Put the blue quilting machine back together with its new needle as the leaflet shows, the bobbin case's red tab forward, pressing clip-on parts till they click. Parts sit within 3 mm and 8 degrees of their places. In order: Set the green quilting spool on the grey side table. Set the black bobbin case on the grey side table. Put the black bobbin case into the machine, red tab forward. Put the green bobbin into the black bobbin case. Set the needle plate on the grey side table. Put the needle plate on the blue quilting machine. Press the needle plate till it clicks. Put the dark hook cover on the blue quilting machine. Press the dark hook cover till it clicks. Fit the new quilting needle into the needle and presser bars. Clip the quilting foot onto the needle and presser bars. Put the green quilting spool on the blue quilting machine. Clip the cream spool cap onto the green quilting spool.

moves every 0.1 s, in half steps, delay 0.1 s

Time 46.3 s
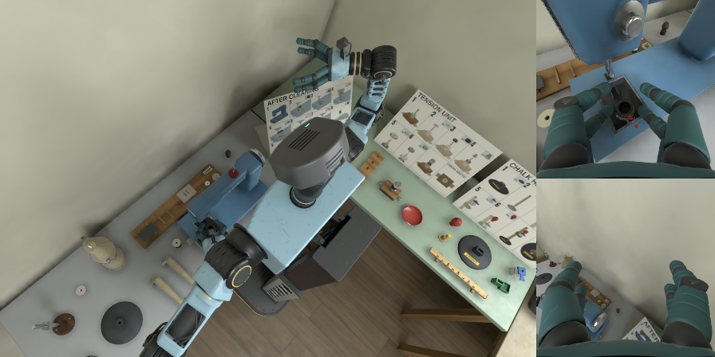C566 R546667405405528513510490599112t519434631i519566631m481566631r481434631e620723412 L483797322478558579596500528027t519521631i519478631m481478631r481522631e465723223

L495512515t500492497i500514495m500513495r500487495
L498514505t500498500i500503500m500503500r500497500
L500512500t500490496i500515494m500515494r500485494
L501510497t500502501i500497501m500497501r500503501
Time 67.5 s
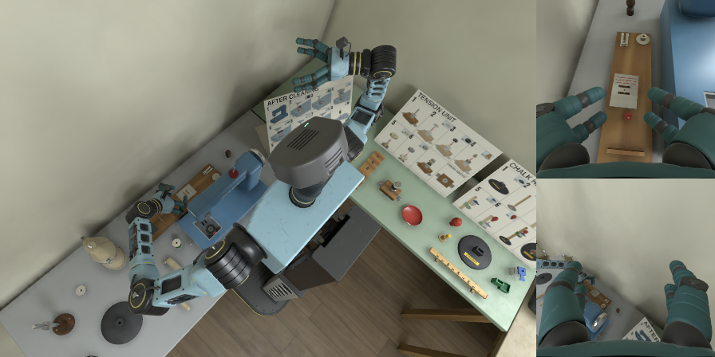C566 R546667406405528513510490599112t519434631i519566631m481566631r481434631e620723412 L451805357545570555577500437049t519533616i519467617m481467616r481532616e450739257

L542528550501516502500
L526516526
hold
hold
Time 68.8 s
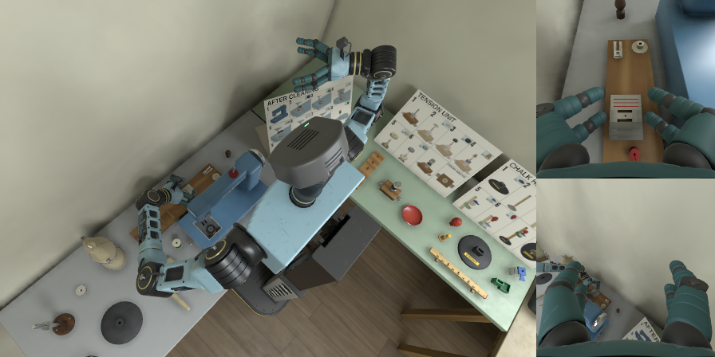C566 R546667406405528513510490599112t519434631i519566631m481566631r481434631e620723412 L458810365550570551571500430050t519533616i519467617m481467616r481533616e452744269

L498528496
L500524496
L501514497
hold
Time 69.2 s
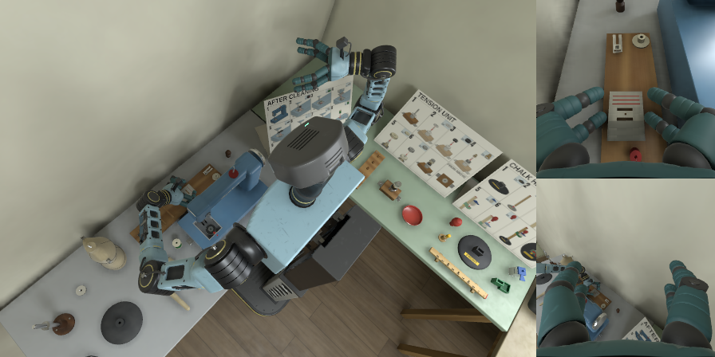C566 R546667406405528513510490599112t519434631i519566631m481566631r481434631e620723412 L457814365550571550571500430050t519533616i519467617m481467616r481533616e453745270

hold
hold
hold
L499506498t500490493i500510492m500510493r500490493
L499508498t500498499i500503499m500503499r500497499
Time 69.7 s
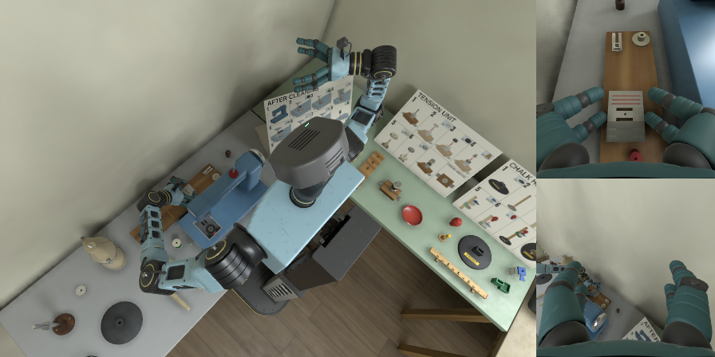C566 R546667406405528513510490599112t519434631i519566631m481566631r481434631e620723412 L457814365549571550571500430049t519533616i519467617m481467616r481533616e453745270

Lt500495499i500507498m500508498r500492498
L501504497t500494497i500510495m500511495r500489495
Li500511494
Li500508495
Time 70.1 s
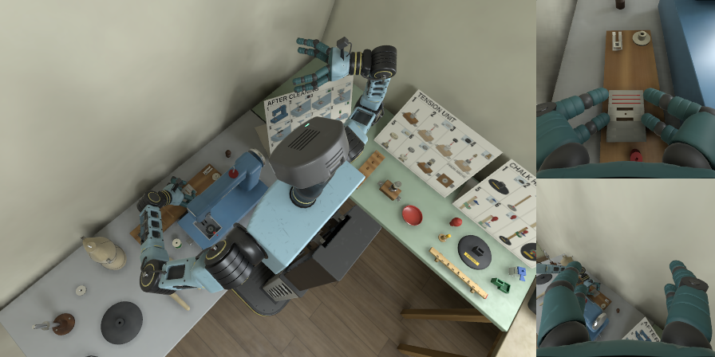C566 R546667406405528513510490599112t519434631i519566631m481566631r481434631e620723412 L457815365549571550571500430035t519526613i519475613m481473613r481527613e454745271

Li500503499
Lt500502499i500496500m500503496r500496496
L499498498m500504496r500495496
L499490498r500494495e491490495
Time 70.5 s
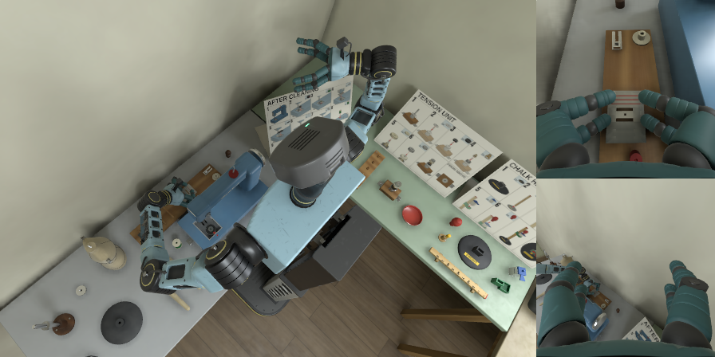C566 R546667406405528513510490599112t519434631i519566631m481566631r481434631e620723412 L458815365549571550571500430027t519523609i519479609m481473611r481527611e454746271

L499472498m500505496r500494496e487484490
L501454497i500499500m500506496r500493495
L501450497m500507495
L501464497r500492494
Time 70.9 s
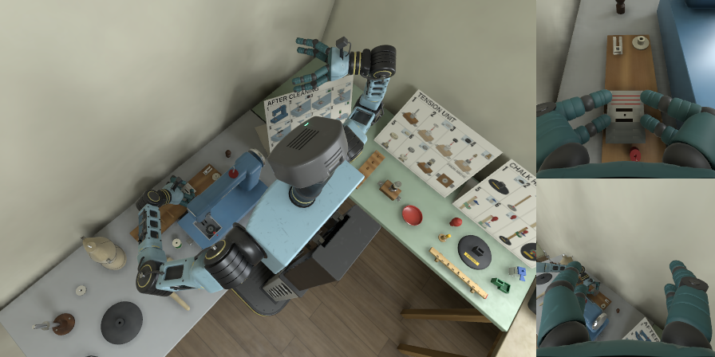C566 R546667406405528513510490599112t519434631i519566631m481566631r481434631e620723412 L457810365549571550572500430030t519523609i519477609m481473611r481527611e451743269

Lm500508495r500491494
Lm500509494
Lr500490493
Lm500510493
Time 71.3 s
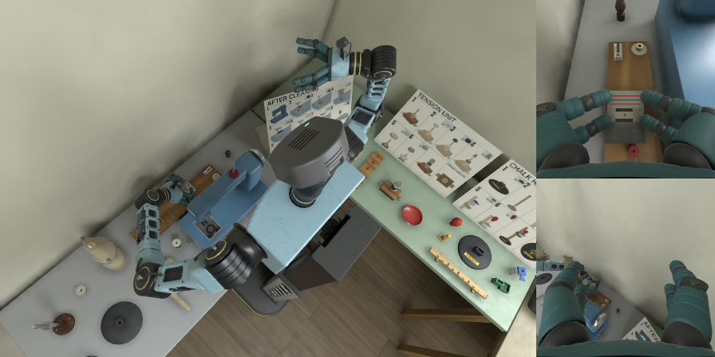C566 R546667406405528513510490599112t519434631i519566631m481566631r481434631e620723412 L457808365549571550571500430030t519523609i519477609m481473611r481527611e451742268

L501496497r500489492
L501482497m500511492r500488491
L498468494
L485456478m500512491r500487490
L469452461m500513491
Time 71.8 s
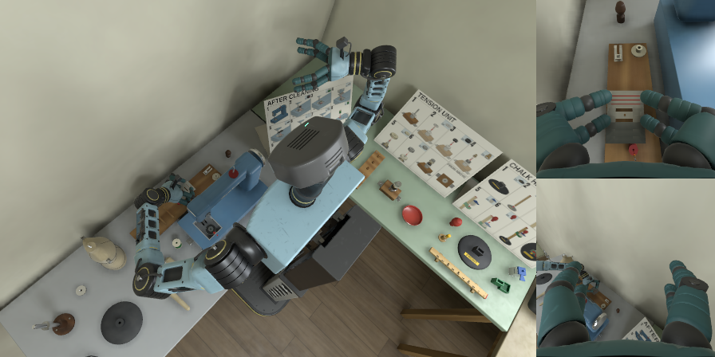C566 R546667406405528513510490599112t519434631i519566631m481566631r481434631e620723412 L457806365549571550571500430030t519523609i519477609m481473611r481527611e450741267

L459450441502502499500r500486489
L457450431m500514490
L462452423501504497500m500514489r500485488
L468456416m500515489
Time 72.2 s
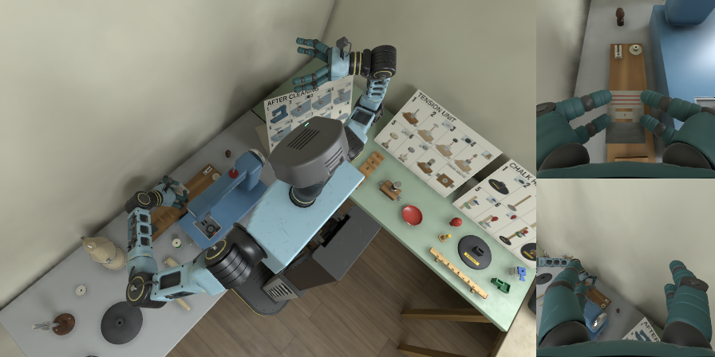C566 R546667406405528512510490599112t519434631i519566631m481566631r481434631e620723412 L452798357549571550571500430030t519523609i519477609m481473611r481527611e448737260

L483462410499504498500m500515488r500484487
L495468407m500516488
L515478405500504500500m500516487r500483486
L531488405m500517487
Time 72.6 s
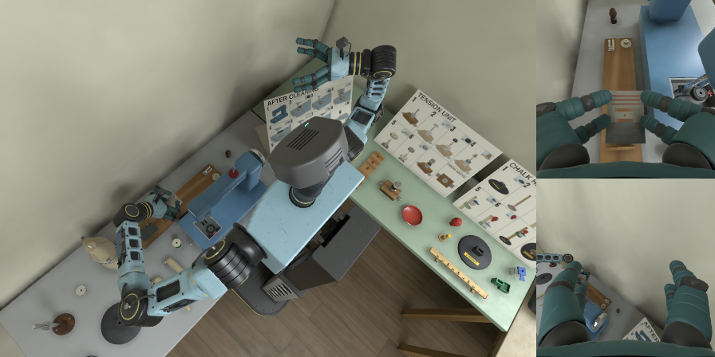C566 R546667406405528512510490599112t519434631i519566631m481566631r481434631e620723412 L448792344550571550570500429030t519523609i519477609m481473611r481527611e448730249

L546496410m500517486r500482485
L554504415m500518486
L563510421499502498500m500518485
L569512425m500519485r500481484
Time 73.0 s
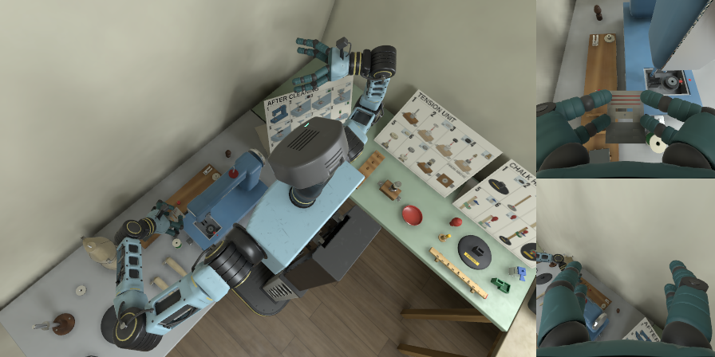C566 R546667405405528512510490599112t519434631i519566631m481566631r481434631e620723412 L453790329550571550570501428030t519523609i519477609m481473611r481527611e450720237

L573514429499504498500m500519484
L576514432r500480483
L577516434m500520483
L579516435
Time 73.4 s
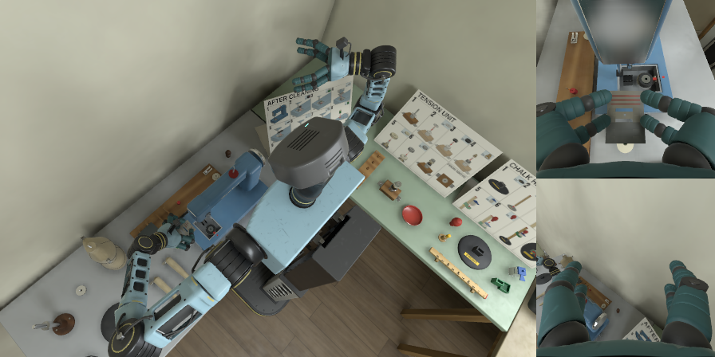C566 R546667406405528512510490599112t519434631i519566631m481566631r481434631e620723412 L466793317551571549569500427030t519523609i519477609m481473611r481527611e452708229

L580516437500502500500r500479483
L581516439500504500500m500521483
L582518441
L582520443500506500500
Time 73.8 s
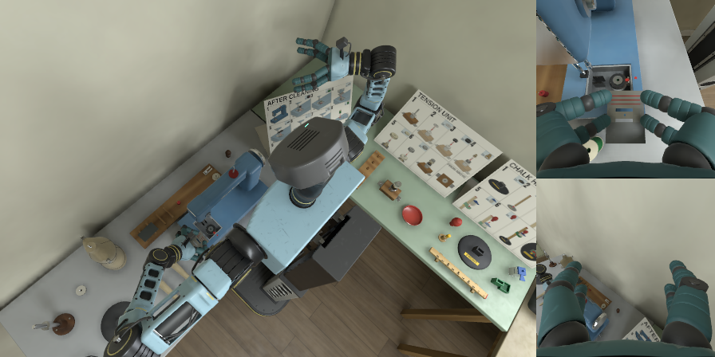C566 R546667406405528513510490599112t519434631i519566631m481566631r481434631e620723412 L477795308552571548568500427030t519523609i519477609m481473611r481527611e452703228

L582526443497506499500m500522482r500478482
L582530447497508499500
L580538452498508501500
L575546461500510500500r500477482
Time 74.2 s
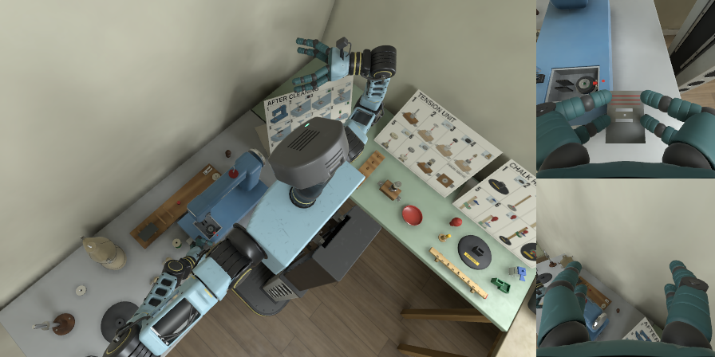C566 R546667406405528513510490599112t519434631i519566631m481566631r481434631e620723412 L490800299553571546566500425030t519523609i519477609m481473611r481527611e453701227

L564552472500510500500m500523482
L551556482500512500500
L534554493500510500500
L522548500500510500500m500524481r500476481
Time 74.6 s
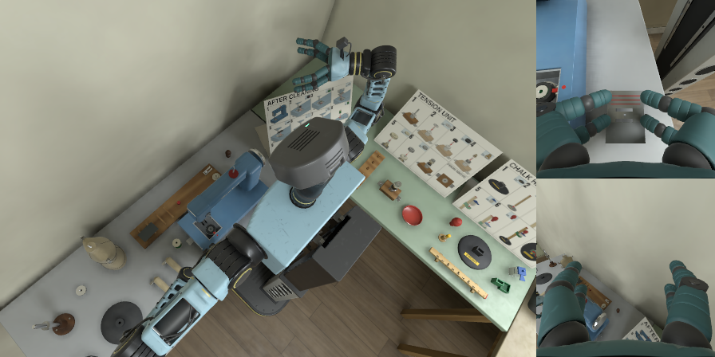C566 R546667405405528513510490599112t519434631i519566631m481566631r481434631e620723412 L501807294555571544562500422030t519523609i519477609m481473611r481527611e455708226

L510538503
L503530503
L500522500r500475481
L500518500m500525481
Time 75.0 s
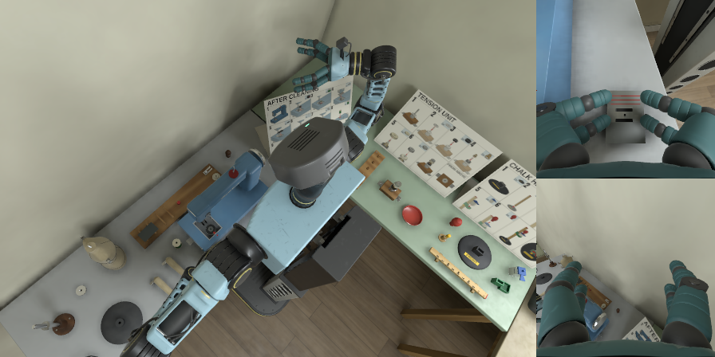C566 R546667406405528513510490599112t519434631i519566631m481566631r481434631e620723412 L503814294557570542559500419030t519523609i519477609m481473611r481527611e457716226

hold
Lm500525480r500475480
Lr500474480
Lm500526480
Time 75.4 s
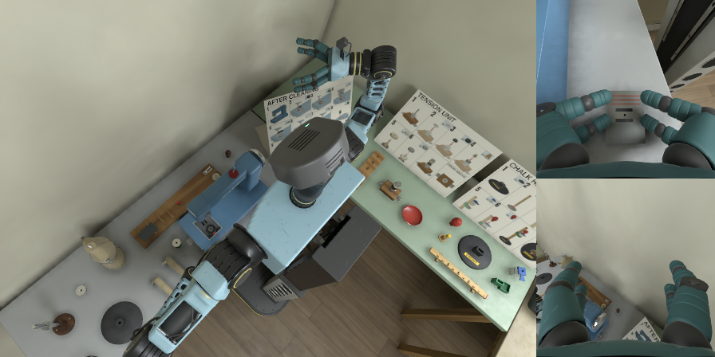C566 R546667405405528513510490599112t519434631i519566631m481566631r481434631e620723412 L503817295557571541558500419030t519523609i519477609m481473611r481527611e458718226

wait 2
Lt500508506i500491506m500523490r500477490
Lm500522491r500477491
Lt500507505m500522492r500478492
Lm500521492r500479492
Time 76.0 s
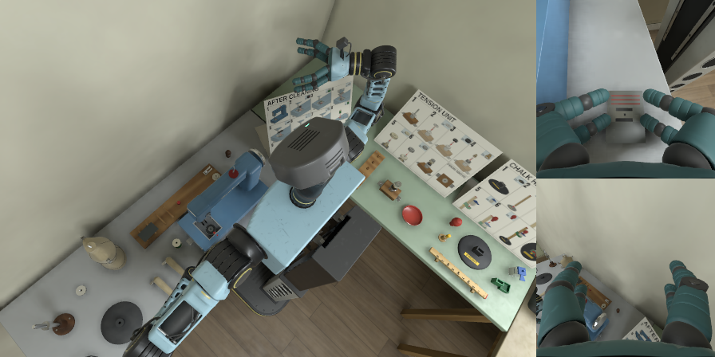C566 R546667406405528513510490599112t519434631i519566631m481566631r481434631e620723412 L503817295557571541558500419041t519529613i519472613m481474612r481526613e458718226

Lt500501501m500521492r500480492
L502502499m500520492
Lm500519492r500481492
Lm500518492r500482492
Lm500517493r500483493
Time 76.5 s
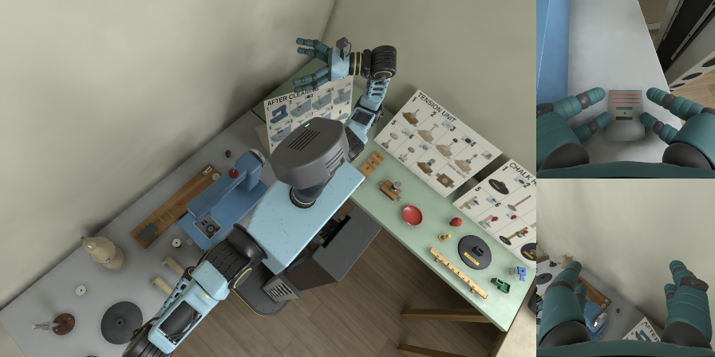C566 R546667406405528513510490599112t519434631i519566631m481566631r481434631e620723412 L503816294557571541559500419047t519532615i519469615m481474614r481526614e457717226

Lm500516493r500484493
Lm500515493r500485493
Lm500514494r500486494
Lm500513494r500487494
Lm500512495r500488495
Lm500511495r500489495
Lm500510495r500490495
Lm500509495r500491495
L502500499m500508496r500492496
Lm500507497r500493497
Lr500494497
Lm500506498r500495498
Lm500505498r500496498
Lm500504498r500497498
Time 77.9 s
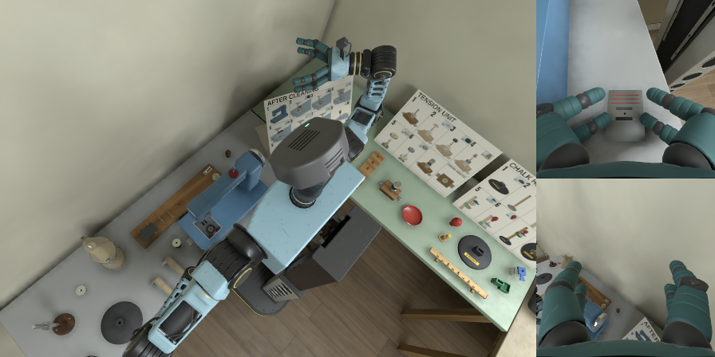C566 R546667406405528513510490599112t519434631i519566631m481566631r481434631e620723412 L503816294557571541558500419047t519532615i519469615m481474614r481526614e458718226

Lm500503499r500498499
Lm500502499r500499499
Lm500501500r500499500
Lm500499500r500501500
L502500499m500498500
Lm500497501r500502501
Lm500497501r500504501
L502498499m500496501
L500496500r500504501
hold
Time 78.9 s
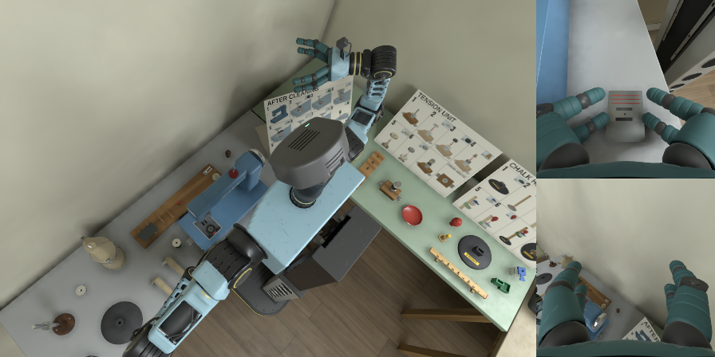C566 R546667406405528513510490599112t519434631i519566631m481566631r481434631e620723412 L503816294557571541558500419047t519532615i519469615m481470615r481530615e458717226

hold
hold
L502492499t500505503i500494504m500494504r500506504
L502482499t500508509i500491509m500491509r500509509
L502466499t500508508
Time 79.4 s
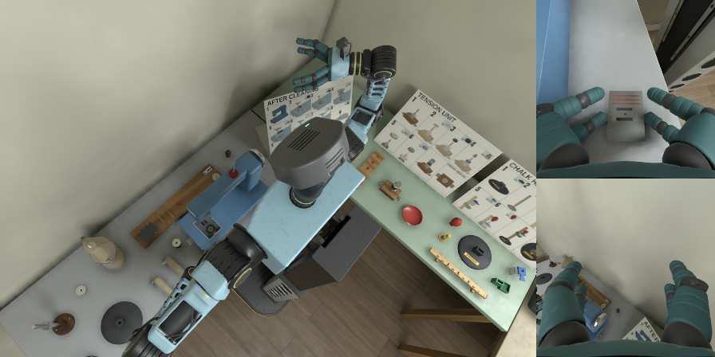C566 R546667406405528513510490599112t519434631i519566631m481566631r481434631e620723412 L503816294557571541559500419052t519534617i519466617m481466617r481534617e457717226

L502458499t500504505r500504505
L502464499
hold
hold
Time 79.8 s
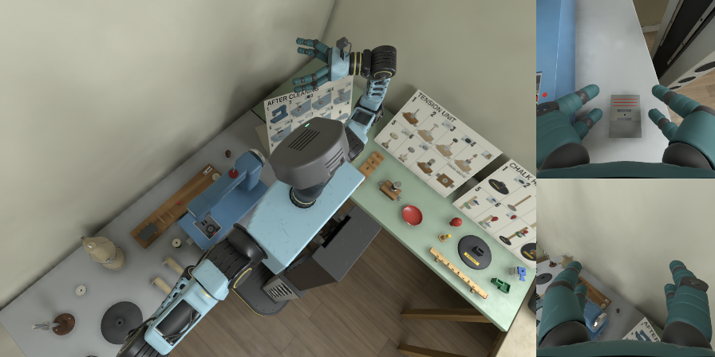C566 R546667406405528513510490599112t519434631i519566631m481566631r481434631e620723412 L503810294557571541558500419064t519540624i519460624m481460624r481540624e456712226

hold
hold
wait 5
L504500505500490500500
L511500511500480500500
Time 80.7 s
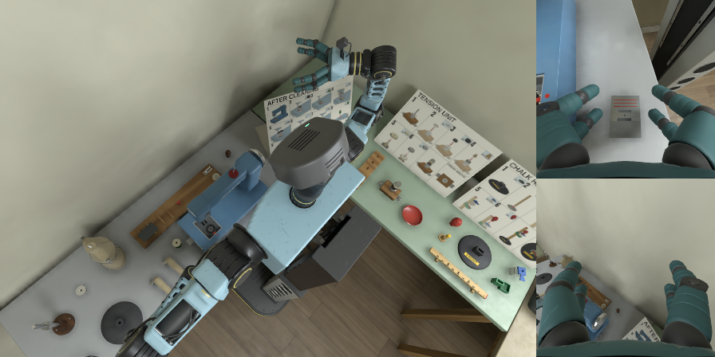C566 R546667406405528513510490599112t519434631i519566631m481566631r481434631e620723412 L503809294557571541558500419064t519540624i519460624m481460624r481540624e456711226

L516500517499466498500
L519500520501458497500
L520498522503452497500
L518498518504448498500
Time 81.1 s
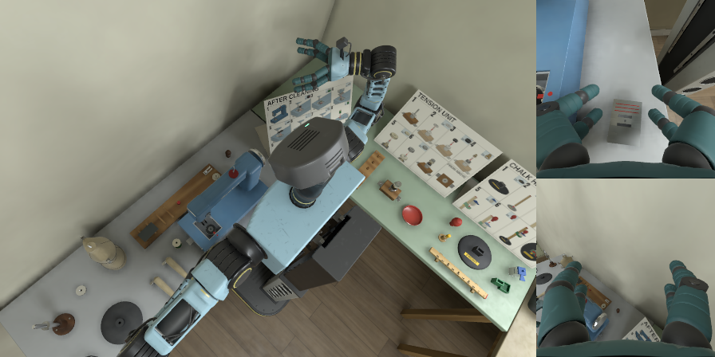C566 R546667406405528513510490599112t519434631i519566631m481566631r481434631e620723412 L505809297551571549570499428064t519540624i519460624m481460624r481540624e456712226

L513498516504448498500
L509498511504448498500
L506498509504448498500
L502498506506448498500
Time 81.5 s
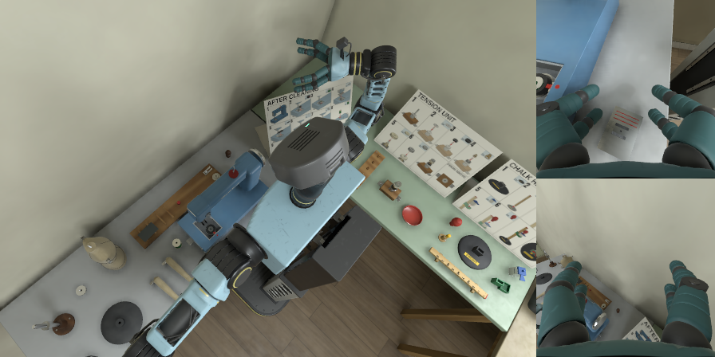C566 R546667406405528513510490599112t519434631i519566631m481566631r481434631e620723412 L507809300534569564589500454064t519540624i519460624m481460624r481540624e459714224

L501498502506448500500
L497498499506448500500
L497498497506448500500
L495500493506450500500
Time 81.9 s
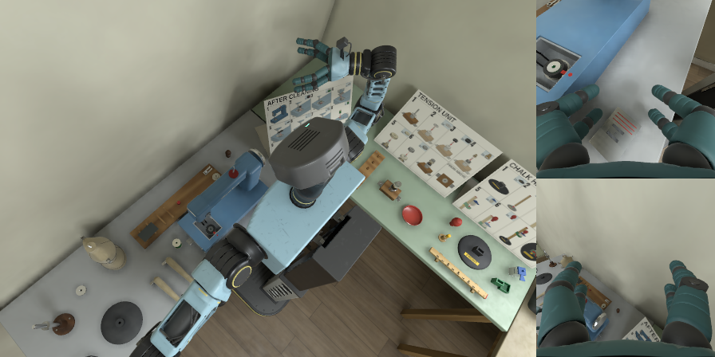C566 R546667405405528513510490599112t519434631i519566631m481566631r481434631e620723412 L507809301517567572597500477064t519540624i519460624m481460624r481540624e462717223

L493500492506450500500
L492502490507448501500
L489502489507448501500e545528484
L490502487507448501500
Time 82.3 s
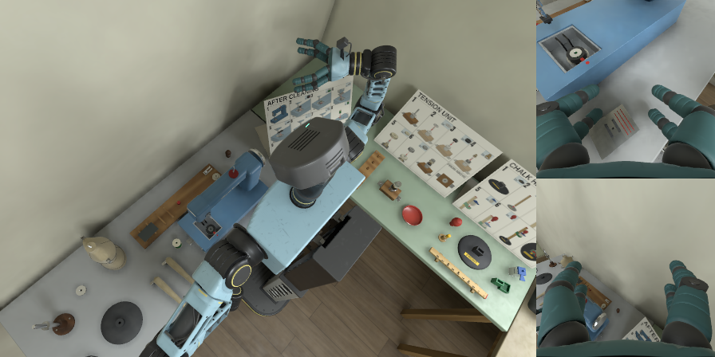C566 R546667405405528513510490599112t519434631i519566631m481566631r481434631e620723412 L505809300497564577600500505064t519540624i519460624m481460624r481540624e466721221

L489502483507448501500
L486504482508448503500
L485504480506450504500
L485506480506454504500
